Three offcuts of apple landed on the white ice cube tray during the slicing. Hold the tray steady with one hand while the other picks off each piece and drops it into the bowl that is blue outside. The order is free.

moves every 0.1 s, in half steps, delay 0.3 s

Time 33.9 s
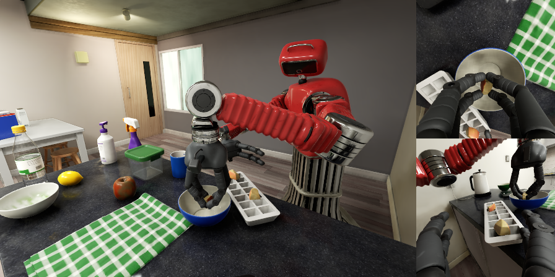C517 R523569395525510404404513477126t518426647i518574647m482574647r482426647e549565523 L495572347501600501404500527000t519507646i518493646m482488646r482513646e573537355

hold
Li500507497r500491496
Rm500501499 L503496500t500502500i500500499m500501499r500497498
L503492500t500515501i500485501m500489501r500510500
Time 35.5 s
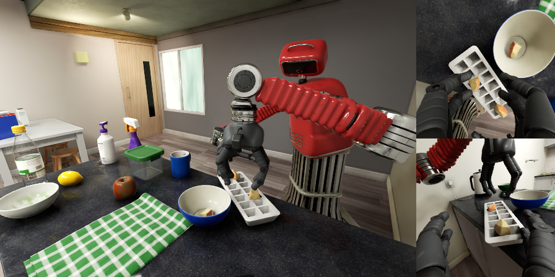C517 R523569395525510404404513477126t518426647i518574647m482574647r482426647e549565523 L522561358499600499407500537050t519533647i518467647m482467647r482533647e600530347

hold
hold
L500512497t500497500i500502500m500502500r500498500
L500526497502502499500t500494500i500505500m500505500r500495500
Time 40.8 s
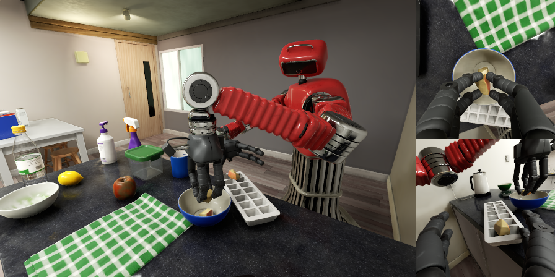C517 R523569395525510404404513477126t518426647i518574647m482574647r482426647e549565523 L496564349500600500462500593004t519508646i518487647m482486647r482514647e571535357

Rm500501499 L550498552502538499500t500512500i500489500m500489500r500512500
L541500557502538499500t500511500i500489500m500489500r500512500
L535498565502540499500t500511500i500490500m500490500r500511500
L524496568502540499500i500494500m500494500r500507500
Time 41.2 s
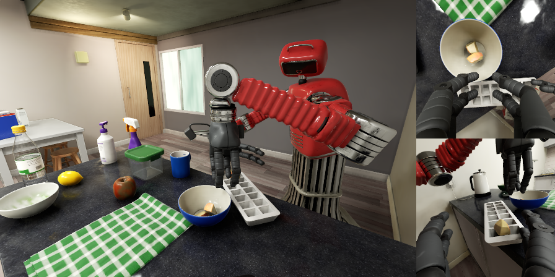C517 R523569395525510404404513477126t518426647i518574647m482574647r482426647e549565523 L508561359500600500492500600029t519522647i518476646m482475646r482525647e583534351

L517498571500540500500m500498500r500503500
L515500573500538500500m500501500r500499500
L516500570503536500500m500501500e490498503
L512502562503532500500r500498500e488496504
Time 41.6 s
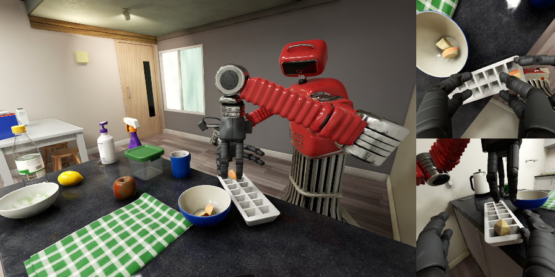C517 R523569395525510404404513477126t518426647i518574647m482574646r482426647e549565523 L514561374500600499521501598049t519533647i518468646m482467647r482535647e586534350

L509502546502524499500
Rm500501500 L506500526500514500500
L502498509r500499500
hold
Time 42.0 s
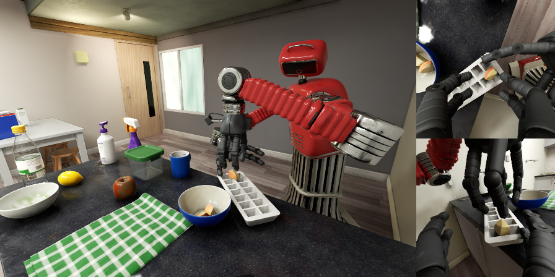C517 R523569395525510404404513477126t518426647i518574647m482574646r482426647e549565523 L516562387500600500543500590049t519533647i518468646m482467647r482533647e583534351

hold
L500512500502502499500t500496500i500503500m500503500r500496500
L500528500502504499500t500495500i500505500m500505500r500495500
L502540499500504500500t500495500m500505500r500495500
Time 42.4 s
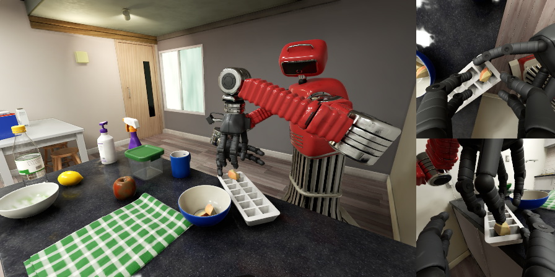C517 R523569395525510404404513477126t518426647i518574647m482574647r482426647e549565523 L516562388500600500545500589049t519533647i518468646m482467647r482533647e583534351

L502544499t500495500i500505500m500505500r500495500
L502538499500502500500t500495500i500505500m500505500r500495500
L500526500t500495500i500505500m500505500r500495500
L500510500t500495500i500505500m500505500r500495500
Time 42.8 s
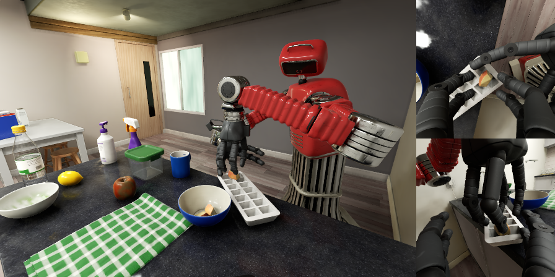C517 R523569395525510404404513477126t518426647i518574647m482574647r482426647e549565523 L516568388500600500547500588040t519528647i518472646m482472647r482528647e584535351

Lt500495500i500505500m500505500r500495500
Lt500495500i500505500m500505500r500495500
Lt500495500i500505500m500505500r500495500
Lt500495500i500505500m500505500r500495500
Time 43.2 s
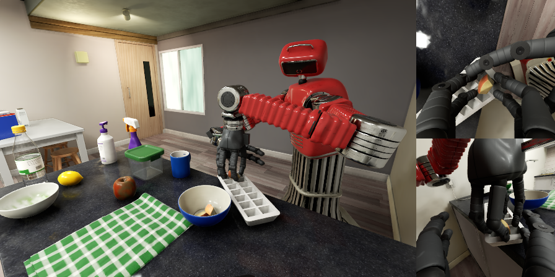C517 R523569395525510404404513477126t518426647i518574647m482574647r482426647e549565523 L516573388500600500548500588026t519520647i518479646m482478647r482521647e586535350

Lt500495500i500505500m500505500r500495500
Lt500495500i500505500m500505500r500495500
Lt500501500i500505500m500499500r500494500
Li500505500m500500499r500499499
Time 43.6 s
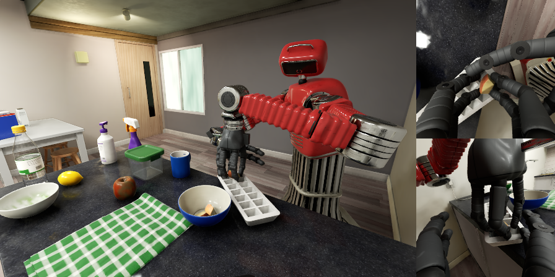C517 R523569395525510404404513477126t518426647i518574647m482574647r482426647e549565523 L516573388500600500548500588014t519514647i518485647m482483647r482516647e586535350

Li500505500m500500499r500500499
Li500505500
Li500505500
Lt500497499i500502499m500503499r500497499
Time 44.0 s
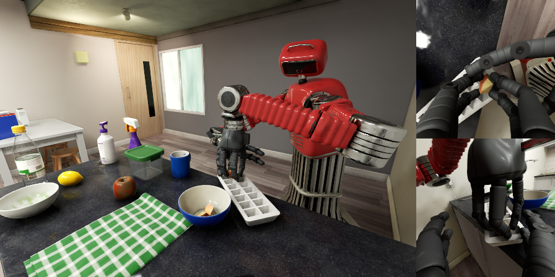C517 R523569395525510404404513477126t518426647i518574647m482574647r482426647e549565523 L516573388500600500548500588009t519515647i518490647m482482647r482514647e586535350

Lt500494497i500506496m500508497r500492497
Lt500492497i500508495m500510496r500490496
Li500508496m500509497
hold
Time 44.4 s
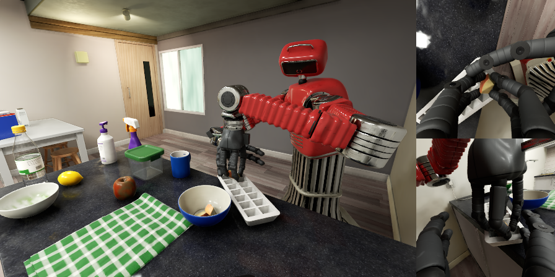C517 R523569395525510404404513477126t518426647i518574647m482574647r482426647e549565523 L516573388500600500548500588006t519514646i518493646m482484646r482514646e586535350

hold
L500478497
L497458490
L483444467
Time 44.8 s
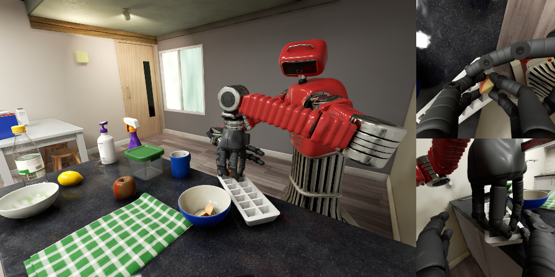C517 R523569395525510404404513477126t518426647i518574647m482574647r482426647e549565523 L516573388500600500548500588004t519513646i518493645m482485646r482513646e586535350

L468442441
L456458417
L450478404i500508497m500509497r500490496
L448494398t499493497i500510496m500511496r500489495
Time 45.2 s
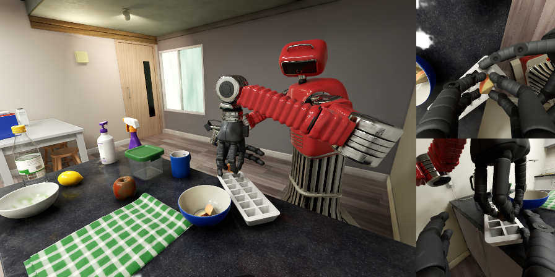C517 R523569395525510404404513477126t518426647i518574647m482574647r482426647e549565523 L514565383500600500548499588004t519513646i518493645m482485646r482513646e584535351

L446500399t499492497i500511495m500512496r500487495
L449516405
L455530413
L472540443
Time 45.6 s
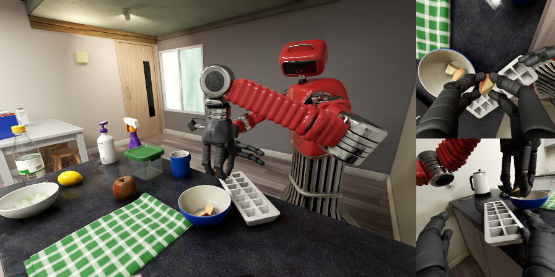C517 R523569395525510404404513477126t518426647i518574647m482574647r482426647e549565523 L501561360501600501548499588004t519513646i518494646m482485646r482513646e576535354

L486542470
L495526491e507500496
Lt500495498i500506497m500508497r500492496
L502498499
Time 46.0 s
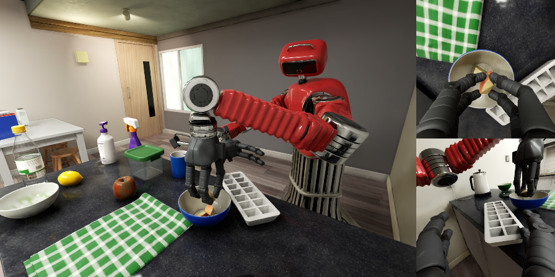C517 R523569395525510404404513477126t518426647i518574647m482574647r482426647e549565523 L495569348501600501548499588004t519513646i518494646m482485646r482512646e571536356

hold
Lr500491497
hold
L501496502t500497499i500503499m500504499r500496499
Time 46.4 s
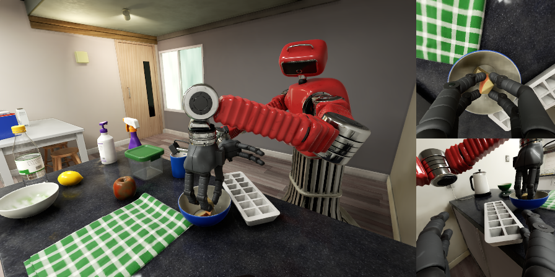C517 R523569395525510404404513477126t518426647i518574647m482574647r482426647e549565523 L494570347500600500548500588004t519513646i518493646m482485646r482513646e572536356

L501494502t500499500i500500501m500501500r500500499
L500486500500494500500t500501500i500499500m500499500r500501500
L500476500500486500500
Rm500502499 L503468500500476500500t500501500i500499499m500499500r500501500
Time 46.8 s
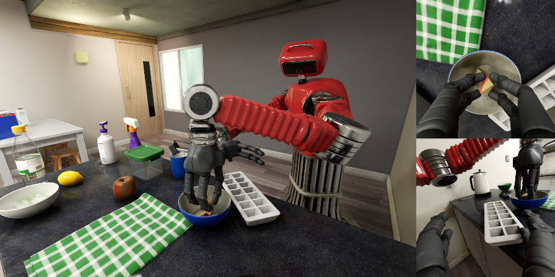C517 R523569395525510404404513477126t518426647i518574647m482574647r482426647e549565523 L494570347500600500548500588005t519514646i518492646m482484646r482513646e572536356

L503468500500468500500t500501500r500502500
L504470502500464500500t500505500i500494500m500495500r500505500
L505472506500462500500t500510500i500487501m500490500r500509500
Rm500501499 L508472509498462501500t500512500i500483501m500488500r500512500
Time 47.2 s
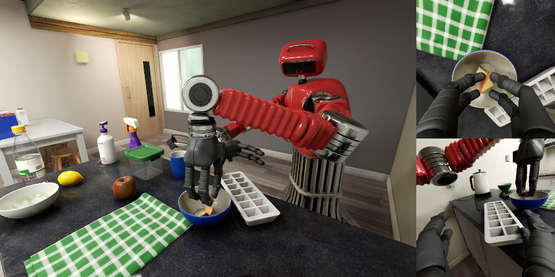C517 R523569395525510404404513477126t518426647i518574647m482574647r482426647e549565523 L495565347500600500533500594008t519515646i518491646m482482646r482515646e571534357

L510476512500462500500t500511500i500483500m500488500r500513500
L514480514500462500500t500510500i500485500m500489500r500512500
L515484516500464500500t500511500i500487500m500489500r500512500
L518488519500462500500t500511500i500487500m500488500r500512500e518492490
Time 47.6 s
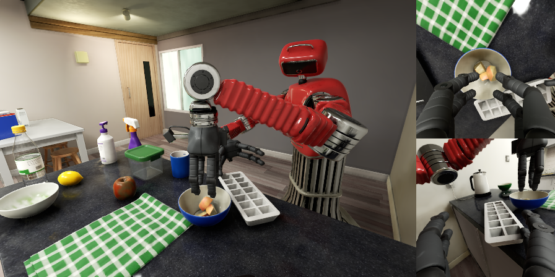C517 R523569395525510404404513477126t518426647i518574647m482574646r482426647e549565523 L496560349500600500509500600033t519527646i518478646m482472647r482524646e571533357

Rm500501500 L516492520500462500500t500511500i500488500m500488500r500512500
R501492504 L518494522500462500500t500511500i500488500m500488500r500512500
R499478508 L518496522500462500500t499511500i500488500m500488500r500512500
R495466525e482480528 L518496522500462500500t499511500i500488500m500489500r500512500
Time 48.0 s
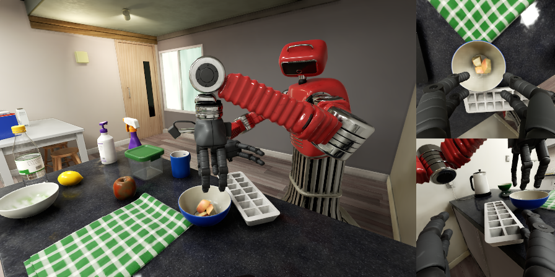C517 R523569395525510404404513477126t518426647i518574647m482574646r482426647e549565523 L499558353500600500478500598066t519542647i518460646m482457647r482541646e574532355

R490468544m500499501 L519496520500462500500t500511500i500488500m500489500r500511500
R485476561 L519498520503462500500t500511500i500489500m500489500r500511500
R485484567 L518498522503462500500t500507500m500493500
R485486567 L518498522500464500500t500503500i500496500m500497500
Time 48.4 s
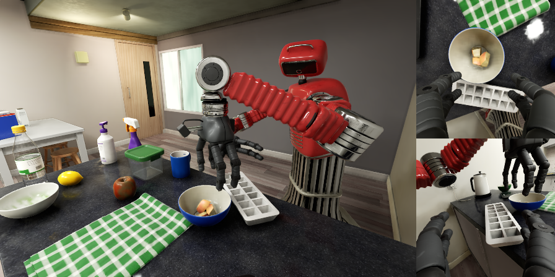C517 R522564400525510404404514477126t518426647i518574647m482575646r482426647e545562529 L502557358500600499452501588095t518556647i518445647m482443647r482555647e577532354

R483488568 L519498520500464500500m500501500
R485490561e491498556 L518498519500462500500
R489492550 L518496522500462500500
R494492531 L518496522500462500500
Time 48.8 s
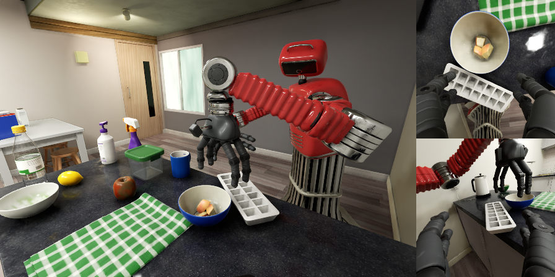C517 R518561414524510404404514477126t518426647i518574647m482574647r482426647e543563543 L506558362500600500430500572109t518563647i518438647m482436647r482562647e580533352

R499494514 L519496520500462500500
L518498522500462500500
L518498522500462500500
L518498522500462500500
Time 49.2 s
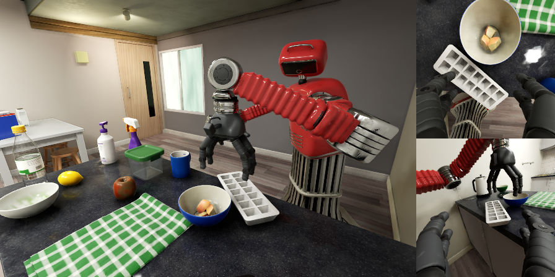C517 R516560421525510404404514477126t518426647i518574647m482574647r482426647e542563549 L509558366500600499415500552109t518563647i518438647m482437647r482562647e582533352

L519498520502462499500
L519498520503462500500
L516500520501462502500
L516504520500464500500
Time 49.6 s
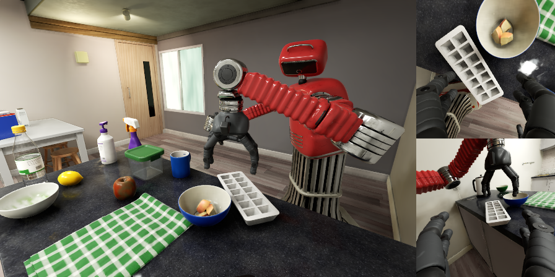C517 R516560422525510404404514477126t518426647i518574647m482574647r482426647e542563549 L513558371500600499403500523109t518563647i518438647m482438647r482562647e585533351

L515510519500462500500
L515516516500462500500
L514522514500464500500
L509530511500472500500
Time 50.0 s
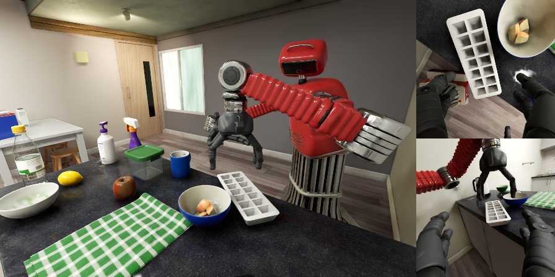C517 R516560422525510404404514477126t518426647i518574647m482574647r482426647e542563549 L516559376500600499400500496109t518563647i518438647m482438647r482562647e587533350

L505536506500486500500
L504530502
hold
hold
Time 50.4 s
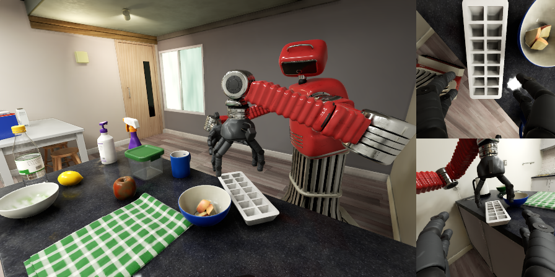C517 R516560422525510404404514477126t518426647i518574647m482574647r482426647e542563549 L518566378500600499403500476109t518563647i518438647m482438647r482562647e590533349

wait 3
R502496499
hold
L503498500500498500500
hold
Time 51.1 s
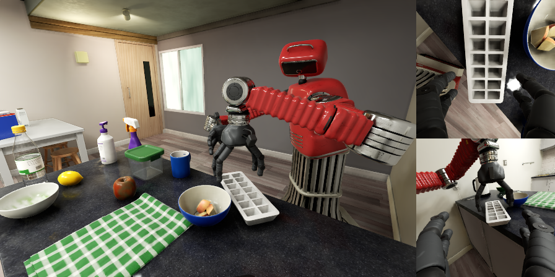C517 R516560421525510404404514477126t518426647i518574647m482574647r482426647e542563549 L518568378500600499403500476109t518563647i518438647m482438647r482562647e591533349

hold
L498510501t500498500i500501500r500498500
L497524503503500500500t500494500i500505500m500504500r500495500
L498534501t500491500i500508500m500508500r500492500
L500534500t500490500i500510500m500510500r500490500
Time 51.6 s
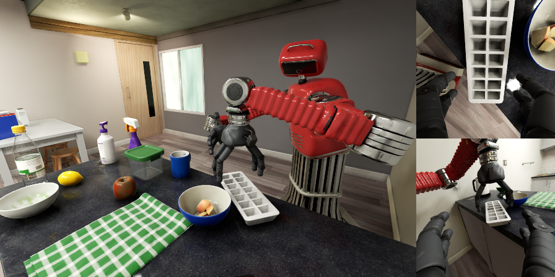C517 R516560421525510404404514477126t518426647i518574647m482574647r482426647e542563549 L518568378500600499403500475109t518563647i518438647m482438647r482562647e591533349

R501496502 L500524500t500492500i500510500m500511500r500495500
L500514500t500495500i500505500m500504500r500495500
L503504500t500504500i500499500m500504500r500496500
Lt500504500i500505500r500495500
